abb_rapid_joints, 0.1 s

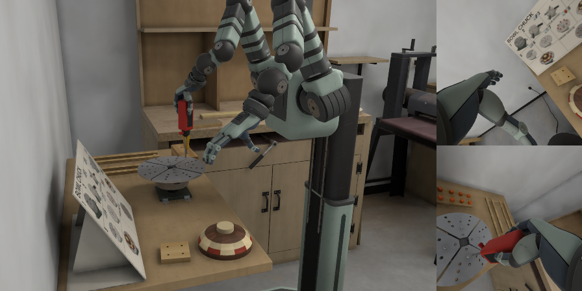R joints 160 1 42 126 62 -28 64, 408 -174 313, 0 -1 -100, 50 -86 0, 36, tips 12 15 104, 18 63 105, 3 64 105, -11 64 103. L joints 159 -13 -51 131 -41 -3 -12, 416 352 319, -1 1 -100, -98 -18 0, 81, tips 13 31 88, 18 -110 90, 4 -111 90, -11 -111 88. Torso joints 819. Base. Camera 734 1201 654, -30 -90 -32, -95 31 1
T_ROB_R: MoveAbsJ [159.5,1.2,41.7,126.2,61.5,-28.1,63.7], vmax, fine, tool0;
T_ROB_R: g_MoveTo 36.3;
T_ROB_R: Set_thumb [11.9,14.9,104.3];
T_ROB_R: Set_index [17.7,63.4,105.5];
T_ROB_R: Set_middle [3.5,64.2,104.6];
T_ROB_R: Set_ring [-10.7,63.8,103.1];
T_ROB_L: MoveAbsJ [158.6,-13.1,-50.8,131.4,-41.2,-3.4,-11.8], vmax, fine, tool0;
T_ROB_L: g_MoveTo 80.6;
T_ROB_L: Set_thumb [12.8,31.2,88.5];
T_ROB_L: Set_index [18.1,-110.3,89.6];
T_ROB_L: Set_middle [3.7,-111.1,90.3];
T_ROB_L: Set_ring [-10.7,-110.7,88.2];
Set_torso [819.3];
Set_base [0.0,0.0,0.0];

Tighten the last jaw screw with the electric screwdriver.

T_ROB_R: MoveAbsJ [157.9,0.7,41.8,126.6,61.0,-27.1,65.4], vmax, fine, tool0;
T_ROB_R: g_MoveTo 21.1;
T_ROB_R: Set_thumb [11.7,43.9,95.4];
T_ROB_R: Set_index [17.4,46.5,101.5];
T_ROB_R: Set_middle [3.8,57.1,102.4];
T_ROB_R: Set_ring [-10.3,56.8,101.9];
T_ROB_L: MoveAbsJ [158.6,-13.1,-50.8,131.5,-41.2,-3.4,-11.8], vmax, fine, tool0;
T_ROB_L: Set_thumb [12.8,31.4,88.4];
T_ROB_L: Set_index [18.1,-110.8,89.8];
T_ROB_L: Set_middle [3.7,-110.4,90.6];
T_ROB_L: Set_ring [-10.6,-110.9,88.1];
Set_base [0.1,0.0,0.0];
